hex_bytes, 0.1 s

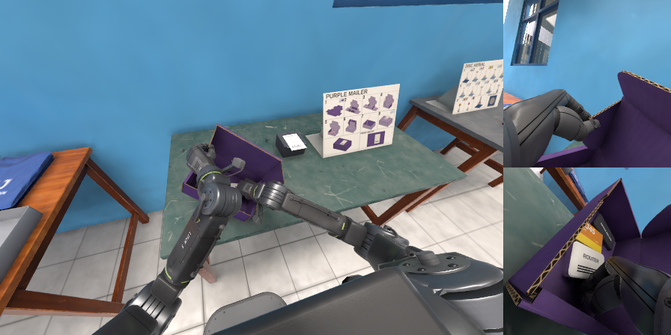R -27 559 365, 0 93 37, -85 -19 49, 0, tips 10 36 101, 19 39 105, 3 41 105, -10 43 103, -23 44 92. L -129 331 380, 7 42 90, 84 46 -28, 0, tips 22 -36 103, 16 -46 106, 3 -44 105, -10 -38 101, -22 -38 91. Base. Camera 1374, 0 74 67, 100 0 0

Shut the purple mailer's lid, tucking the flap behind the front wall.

80E8228018637997E9FFF80080080080080080080080080080080080080080080076878F851799829756FFF800800800800800800800800800800800800800800800800800800
